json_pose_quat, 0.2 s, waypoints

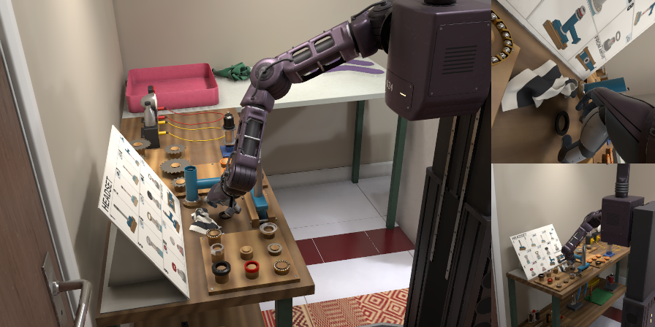R 481 -228 819, -28 -34 -90, 76 -65 1, 30, tips 13 10 91, 13 69 91, 5 36 62, -8 33 56, -18 33 50. Base. Camera 611 913 1557, -15 -88 -46, -98 19 -4
{"arm": {"position": [0.481, -0.228, 0.819], "rotation": [0.100, 0.884, 0.409, -0.204], "gripper": 0.030, "thumb": [0.013, 0.010, 0.091], "index": [0.013, 0.069, 0.091], "middle": [0.005, 0.036, 0.062], "ring": [-0.008, 0.033, 0.056], "little": [-0.018, 0.033, 0.050]}, "base": [0.000, 0.000, 0.000]}

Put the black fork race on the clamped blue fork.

{"arm": {"position": [0.479, -0.226, 0.817], "rotation": [0.069, 0.909, 0.374, -0.171], "middle": [0.005, 0.036, 0.063], "ring": [-0.008, 0.033, 0.055], "little": [-0.017, 0.033, 0.050]}}
